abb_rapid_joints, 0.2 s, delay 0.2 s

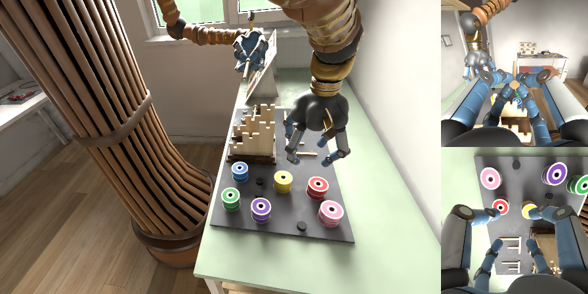R joints 46 83 -122 102 75 -61 -70, 613 -242 186, -1 0 -100, -67 74 1, 84, tips 0 -52 179, 52 0 179, 0 52 179, -52 0 179. L joints -78 -33 58 109 119 -69 44, 441 34 337, -5 -100 2, -70 5 71, 16, tips 0 18 178, 18 0 178, 0 -18 178, -18 0 178. Torso joints 541. Base. Camera 470 -690 602, -17 73 -66, 99 13 -11
T_ROB_R: MoveAbsJ [46.1,83.1,-122.2,102.1,75.3,-60.8,-70.2], vmax, fine, tool0;
T_ROB_R: g_MoveTo 84.3;
T_ROB_R: Set_thumb [0.0,-51.9,179.0];
T_ROB_R: Set_index [51.8,-0.2,178.9];
T_ROB_R: Set_middle [0.2,51.9,179.3];
T_ROB_R: Set_ring [-51.9,-0.2,178.9];
T_ROB_L: MoveAbsJ [-77.5,-32.6,58.2,108.5,118.8,-69.0,44.3], vmax, fine, tool0;
T_ROB_L: g_MoveTo 15.9;
T_ROB_L: Set_thumb [0.0,17.9,178.0];
T_ROB_L: Set_index [17.7,0.1,178.2];
T_ROB_L: Set_middle [-0.2,-17.7,178.2];
T_ROB_L: Set_ring [-17.7,0.1,178.0];
Set_torso [540.7];
Set_base [0.0,0.0,0.0];

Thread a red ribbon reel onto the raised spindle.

T_ROB_R: MoveAbsJ [42.3,76.7,-123.7,87.7,75.1,-56.7,-77.8], vmax, fine, tool0;
T_ROB_R: g_MoveTo 84.1;
T_ROB_R: Set_thumb [0.0,-52.0,179.0];
T_ROB_R: Set_index [51.9,-0.2,178.8];
T_ROB_R: Set_middle [0.2,52.0,179.2];
T_ROB_R: Set_ring [-52.0,-0.2,178.8];
T_ROB_L: MoveAbsJ [-77.4,-32.6,58.1,108.7,118.8,-69.0,44.2], vmax, fine, tool0;
T_ROB_L: g_MoveTo 1.3;
T_ROB_L: Set_thumb [0.0,3.9,170.0];
T_ROB_L: Set_index [-4.3,0.1,164.2];
T_ROB_L: Set_middle [0.8,4.3,165.3];
T_ROB_L: Set_ring [4.2,-1.7,164.2];
Set_base [0.1,-0.2,0.0];
